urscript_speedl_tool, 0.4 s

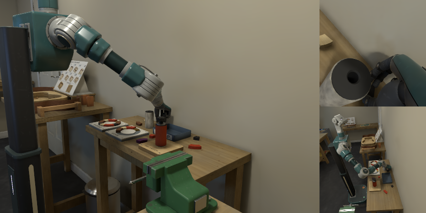R 10 400 1392, 0 100 3, 52 -2 85, 21, tips 15 29 124, 24 64 125, 6 64 125, -10 40 63, -21 39 57. Camera 432, 0 22 98, 100 -1 0

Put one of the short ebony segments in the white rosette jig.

speedl(in_tool([-0.044, -0.047, -0.105, -0.26, -0.04, 0.05]), a=5)
rq_move(241)
set_thumb([0.000, 0.000, 0.000])
set_index([0.000, 0.000, 0.000])
set_middle([0.000, 0.000, 0.000])
set_ring([0.000, 0.000, -0.007])
set_little([-0.001, 0.000, -0.004])
